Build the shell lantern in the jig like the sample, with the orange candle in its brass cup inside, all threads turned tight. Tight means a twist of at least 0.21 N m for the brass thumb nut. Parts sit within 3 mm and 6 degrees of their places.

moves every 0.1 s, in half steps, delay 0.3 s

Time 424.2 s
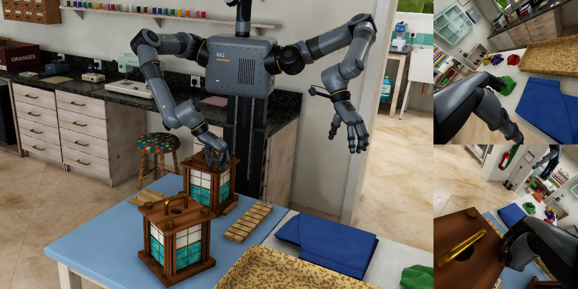C522 R506655593499600501596502473017t516529623i525561624m506565624r486543556e434559650 L607621569499600501457498590096t517513622i529394623m506393625r482393621e640538662

R499500498501510502500
R499500498501520502500
R499500498500522500500
R497500499500522500500t509532487i499488496m500483492
R497500499500524500500
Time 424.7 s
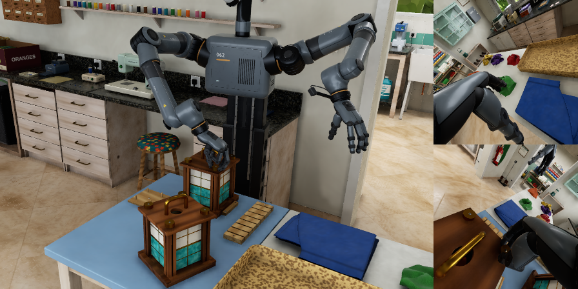C522 R506656593498600502594502466017t516529623i525561624m506565624r486543556e434557651 L607621569499600501457498590096t517513622i529394623m506393625r482393621e640538662

R497500499500522500500
R497500499500514500500
hold
hold
R497500497500500500500t508524492i499491497m500486494
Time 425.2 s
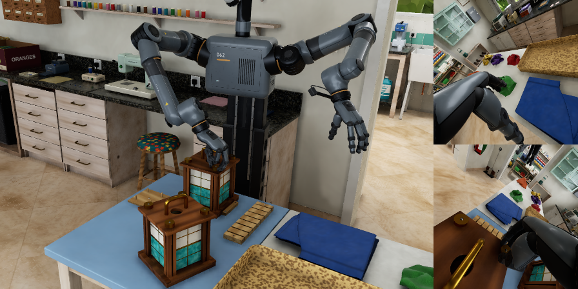C522 R506655593499600502586502449017t515530623i525561624m506566624r486543556e435553651 L608621569499600501457498590096t517513622i529394623m506393625r482393621e640538662

R498500496500496500500t503508498i500497499m500495498
R498500496501494502500t500499500i500501500m500501500
R497500499501496502500t500499500
R497500499500496500500t500499500i500502500m500502500
Rt500498500i500502500m500502500
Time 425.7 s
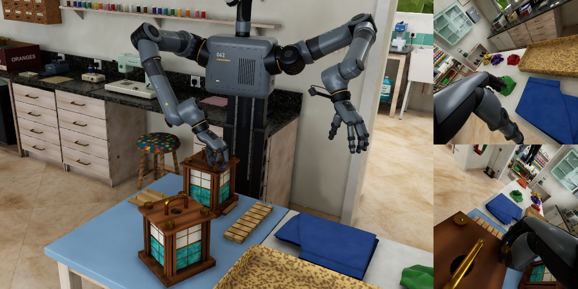C522 R506655593499600502587502450019t515528623i525561624m506566624r486543556e434554651 L607621569499600501457498590096t517513622i529394623m506393625r482393621e640538662

Rt500494500i501506500m500505500r500499502
Rt501493500i501510500m500506500r500499505
Rt501495500i501510500m500503500r500499505
Rt501498500i500505500r500499505
Rm500499500r500499505
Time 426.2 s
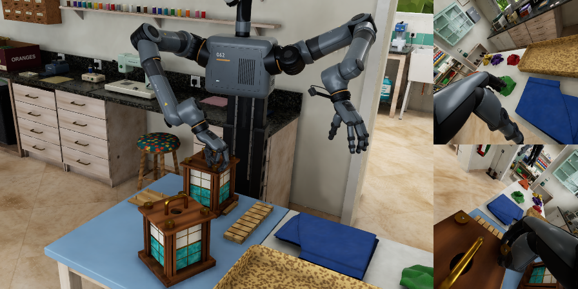C522 R505655592499600502588502452029t515524623i525567624m506571625r487542557e434554651 L607621569499600501457498590096t517513622i529394623m506393625r482393621e640538662

Ri500498500r500499505
hold
R501502502
hold
hold
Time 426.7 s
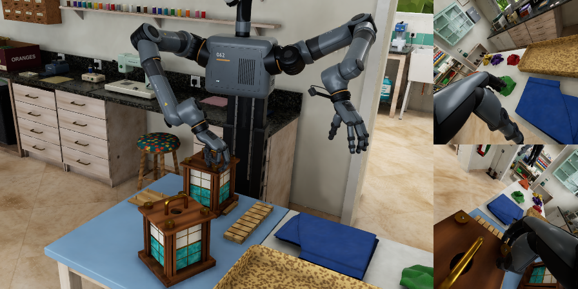C522 R505655592499600502588502452036t516521623i526573624m506573625r487540566e434554651 L607621569499600501457498590096t517513622i529394623m506393625r482393621e640538662

hold
R500484500498498501500
R498468501498494501500t501499500i500502500m500501500
R494464505500474500500
R486468508500450500500
R482474508500438500500
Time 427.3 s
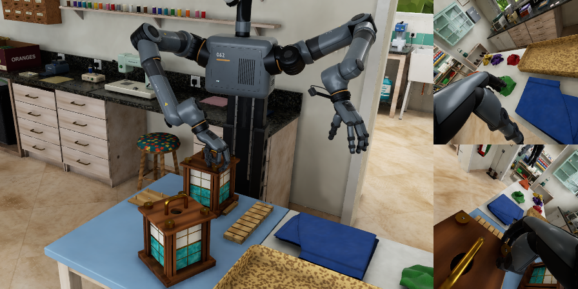C522 R506654592499600502588502453036t516521623i526572624m506573625r487540567e434553652 L607621569499600502457498590096t517513622i529394623m506393625r482393621e640538662

R482478508500436500500
R483480510502434499500
R483478510500434500500
R483478512501434502500
R483478510501434502500
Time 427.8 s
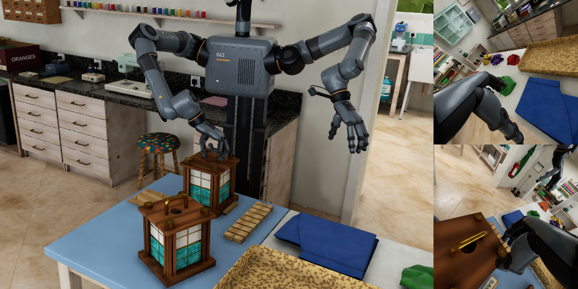C522 R502646594498600500600502496038t517520623i526574624m506574625r487540567e432554653 L607621569499600501457498590096t517513622i529394623m506393625r482393621e640538662

R483478510500434500500
R483478510500434500500
R483478510501434502500
R483480510501434502500
R483478510501434502500e536482488
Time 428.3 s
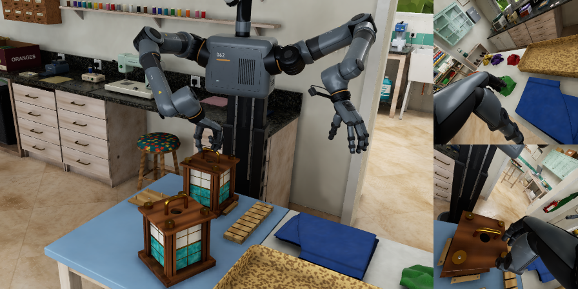C522 R497640597499600498583502556038t517520623i526574624m506574625r487540567e438557649 L607621569499600501457498590096t517513622i529394623m506393625r482393621e640538662

R483478510501434502500
R483478510501434502500
R483478510500434500500
R481478511498434501500
R481480511501434502500
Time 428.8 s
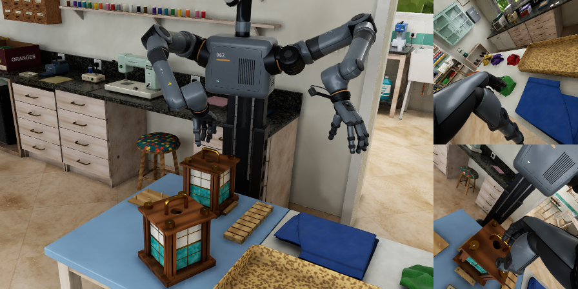C522 R492634600500600498533502594038t517520623i526574624m506574625r487540567e446554645 L607621569499600501457498590096t517513622i529394623m506393625r482393621e640538662

R483478510501434502500
R483478510500434500500
R482478508500436500500
R483480510501436502500e505458515
R483484510501434502500
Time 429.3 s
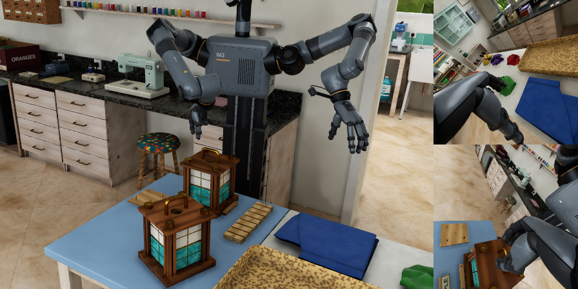C522 R487628603501600497470503595038t517520623i526574624m506574625r487540567e451547645 L607621569499600502457498590096t517513622i529394623m506393625r482393621e640538662

R484488507500434500500
R487492506500434500500
R488496508500434500500
R490500507500436500500
R491506504501436502500
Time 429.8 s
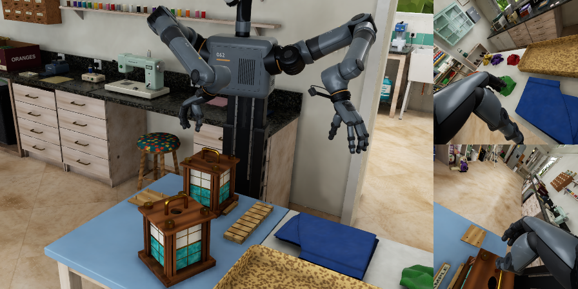C522 R482624605503600498419503559038t517520623i526574624m506574625r487540567e450537650 L607621569499600502457498590096t517513622i529394623m506393625r482393621e640538662

R493512503501434502500e488478521
R495516502500434500500e484480523
R496518502500436500500
R498524501500436500500
R498528501498436501500
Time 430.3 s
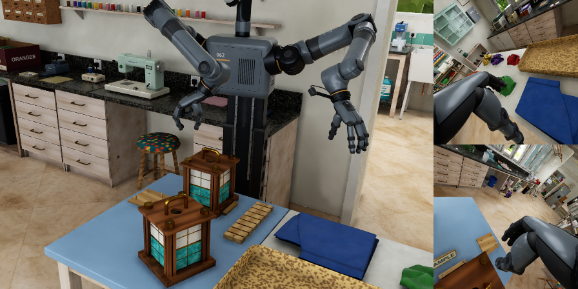C522 R479625607503600500400503498038t517520623i526574624m506574625r487540567e446530655 L607621569499600502457498590096t517513622i529394623m506393625r482393621e640538662

R500530500498436501500
R500532500500434500500
R500532500500434500500e472502520
R500532500500436500500e473502519
R500530500500436500500e471506518
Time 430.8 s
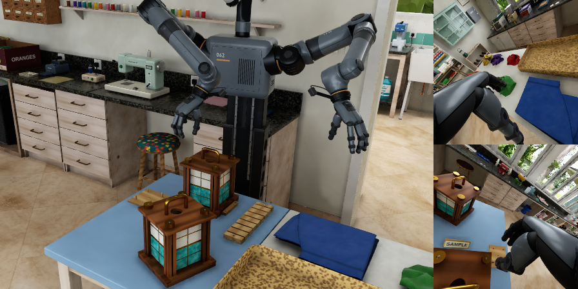C522 R479632607502600501420502440038t517520623i526574624m506574625r487540567e439529660 L607621569499600502457498590096t517513622i529394623m506393625r482393621e640538662

R501532502500434500500e469510519
R500532500500434500500e473510517
R498532501500436500500e478510514
R500530500499436498500e484508509
R500528500499440498500e496502502
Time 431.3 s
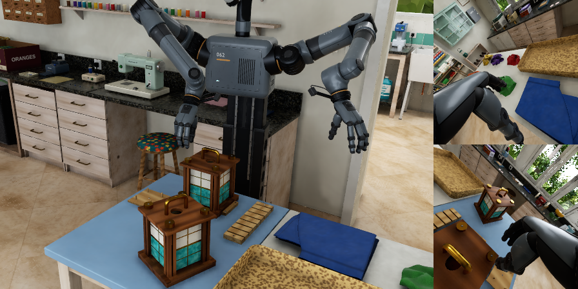C522 R479640607500600502472502404038t517520623i526574624m506574625r487540567e432530665 L607621569499600501457498590096t517513622i529394623m506393625r482393621e640538662

R500524500500448500500
R500516500500462500500
R500510500500478500500
hold
hold
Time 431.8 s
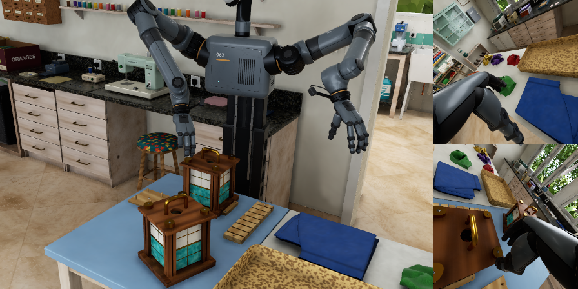C522 R479649607499600501530502405038t517520623i526574624m506574625r487540567e430531666 L607621569499600501457498590096t517513622i529394623m506393625r482393621e640538662

hold
hold
hold
hold
hold
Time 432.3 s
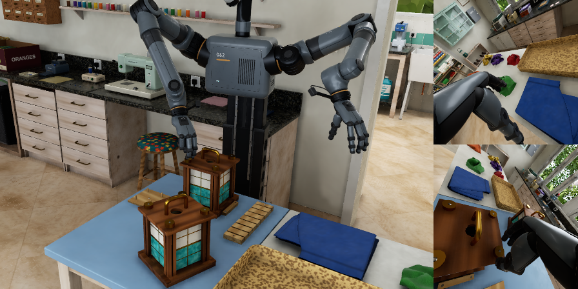C522 R479650607499600501539502408038t517520623i526574624m506574625r487540567e432530665 L607621569499600501457498590096t517513622i529394623m506393625r482393621e640538662

R502512499
R502526499499498498500t500503500i500498500m500497500
R499528498t500505500i500496500m500495500
R499522498499500498500t500507500i499493500m500493500
Rt500511500i499489500m500489500
R501502502500502500500t500510500i499490500m500495500
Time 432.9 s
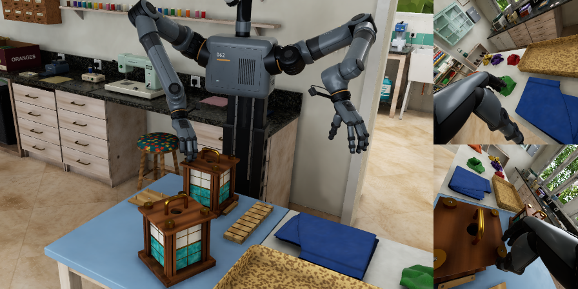C522 R480654607500600501540501408036t517521623i526573624m506572625r487540567e430534664 L607621569499600501457498590096t517513622i529394623m506393625r482393621e640538662

R501500502t500498500i500495500m500495500
Rt500506498i500497499m500496498
Rt502521493i499490496m500488495r500500498
Rt504536485i499483494m500483492r500500497
R501500502500502500500t505539482i499482493m500481491
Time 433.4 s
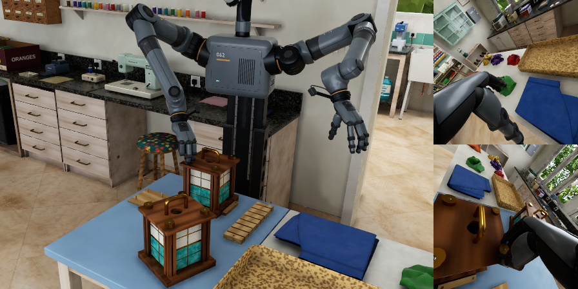C522 R480655607500600501539501408022t517526624i525565625m506564625r487540567e428537664 L607621569499600501457498590096t517513622i529394623m506393625r482393621e640538662

R501500502500514500500t505539482i498481493m500481491r500500497
R500498500500526500500m500480490r500500497
R500500500502532499500
R500500500499534498500t507536484m500481491r500500497
R500498500500534500500t508535485i499483494
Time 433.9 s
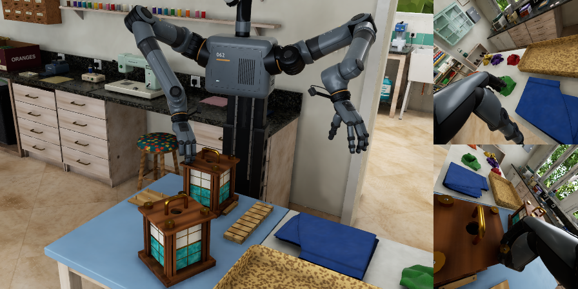C522 R480656607500600501532501405017t516529623i525563624m506563624r487540563e427539664 L607621569499600501457498590096t517513622i529394623m506393625r482393621e640538662

R498498501500534500500t509533486i499485494m500482492r500501497
R498500501500536500500t510531488i499486495m500483493
R498500501500534500500t512529489i499487496m500484493r500501498
R498500501500488500500i499488496r500501498
hold
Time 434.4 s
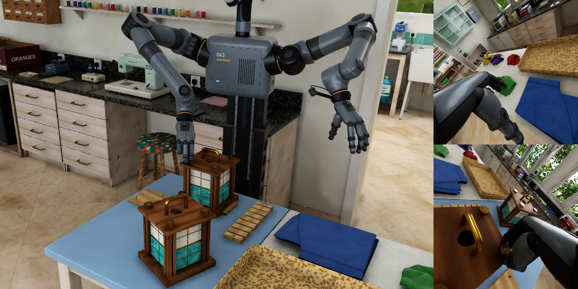C522 R480656607501600501501501400017t511529623i525562624m506563625r487541559e423545664 L608621569499600502457498590096t517513622i529394623m506393625r482393621e640538662

Rt511529489r500501499
hold
hold
R500500500500510500500
R500500500500518500500t510528490
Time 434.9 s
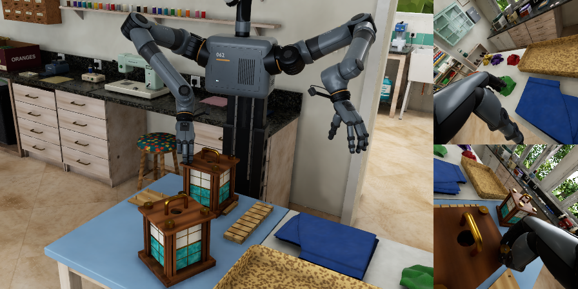C522 R480656607502600501503501400018t514529623i525562624m506564625r486542556e423545664 L607621569499600501457498590096t517513622i529394623m506393625r482393621e640538662

R498500501500522500500t510527490m500485493
R498500501500524500500
R500500500500524500500i499488496
R499500503500522500500
R498500501500514500500t510529489m500483492
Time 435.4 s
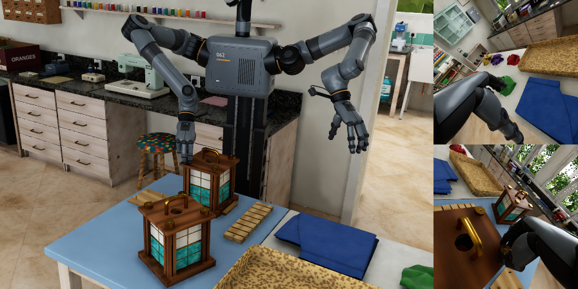C522 R480656607502600501491501400018t515529623i525562624m506564625r486542556e423547663 L607621569499600502457498590096t517513622i529394623m506393625r482393621e640538662

R498500501
hold
hold
R498500501500500500500t506515496i499493498m500491497
R498500501500498500500t500501500i500499500m500499500
R498500501500496500500t500499500i500501500m500501500
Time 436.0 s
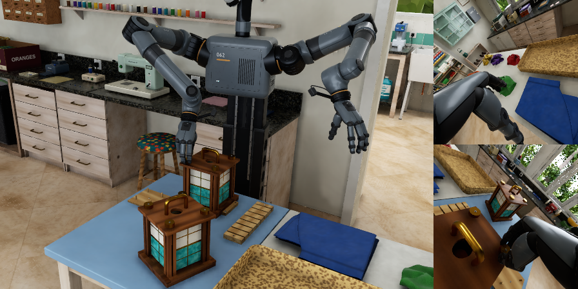C522 R480656607502600501480501402018t515529623i525562624m506564625r486542556e424548662 L607621569499600502457498590096t517513622i529394623m506393625r482393621e640538662

R498500501500496500500t500499500i500502500m500501500
R498500501500496500500t501499500i500502500m500502500
Rt501498500i500502500m500503500
Rt501493500i501508500m500508500r500499504
Rt501494500i501509499m500506499r500498506
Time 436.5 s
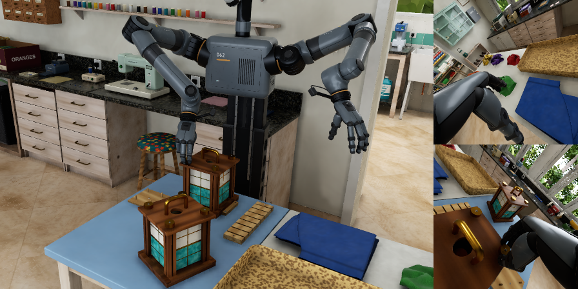C522 R480656607501600501484501401023t514526623i525565625m506566625r486542556e424548662 L607621569499600502457498590096t517513622i529394623m506393625r482393621e640538662

Rt501496500r500498508
Ri500502500m500500499
Rr500500504
hold
Rt501501500i500499500r500500502
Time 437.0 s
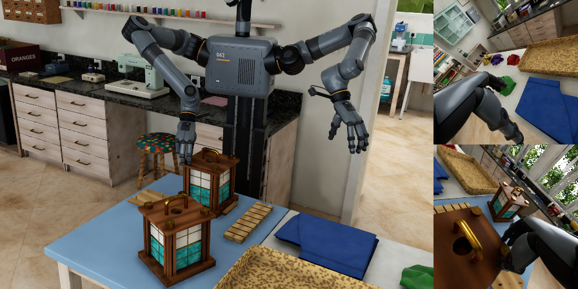C522 R480656607502600501485501401037t516521623i526574624m506573624r487540563e424548662 L607621569499600501457498590096t517513622i529394623m506393625r482393621e640538662

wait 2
R498484501
R493468503t500496500i500503500m500503500
R466458513t500491500i501509500m500509500e480462542
R438454524t500488500i501512500m500512500
R419452530502500499500
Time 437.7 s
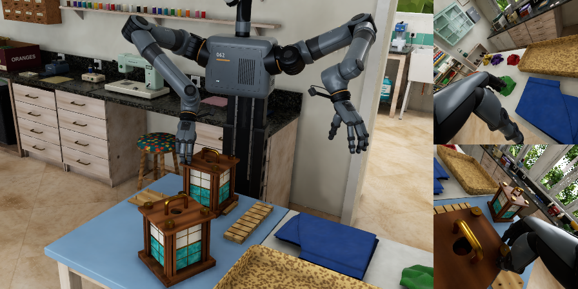C522 R480654607502600501485501401035t517521623i526573624m506573624r487540567e423547663 L607621569499600502457498590096t517513622i529394623m506393625r482393621e640538662

R410454534
R410456534e453492620
R416458534t500499500e454518626
R426462531e465532617
R436470525
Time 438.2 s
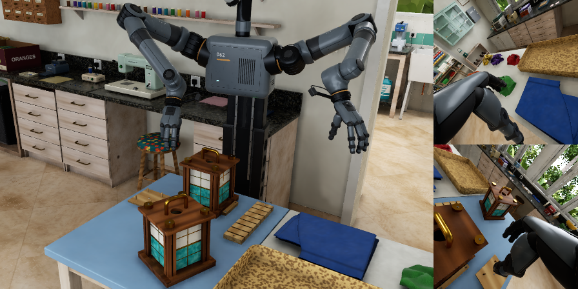C522 R463642613501600501485501401059t517510623i527585625m506584624r487540567e414538684 L607621569499600502457498590096t517513622i529394623m506393625r482393621e640538662

R458480515
R478488505
R492496501
R497500499
hold
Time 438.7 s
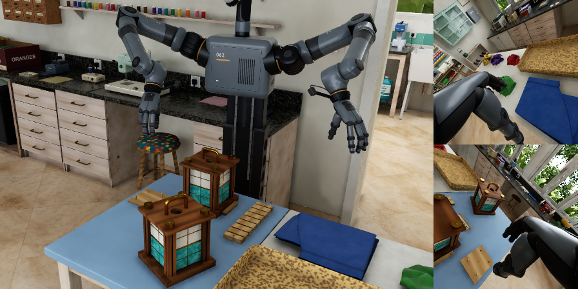C522 R444632620501600500485501401060t517508623i527585625m506585624r487540567e406543712 L607621570499600501457498590096t517513622i529394623m506393625r482393621e640538662

hold
hold
hold
hold
hold
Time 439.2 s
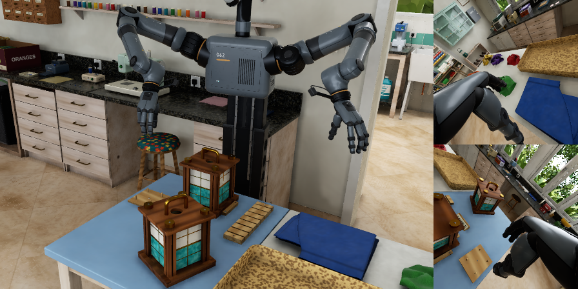C522 R443632620501600501485501401060t517508623i527585625m506585624r487540567e406543713 L607621569499600502457498590096t517513622i529394623m506393625r482393621e640538662

hold
hold
hold
hold
hold
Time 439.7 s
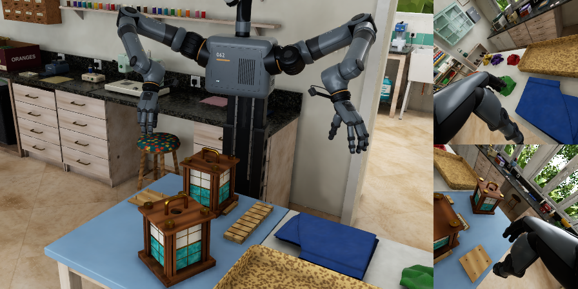C522 R443632620501600501485501401060t517508623i527585625m506585624r487540567e406543713 L607621569499600502457498590096t517513622i529394623m506393625r482393621e640538662

hold
hold
hold
hold
hold
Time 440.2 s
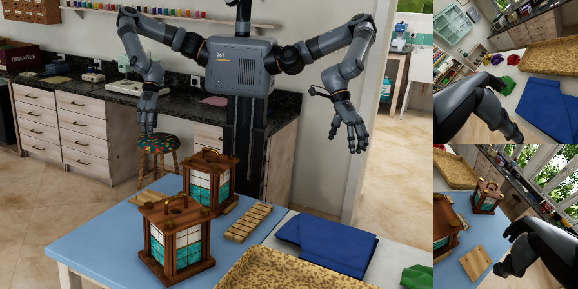C522 R443632620501600501485501401060t517508623i527585625m506585624r487540567e406543713 L607621569499600501457498590096t517513622i529394623m506393625r482393621e640538662

done
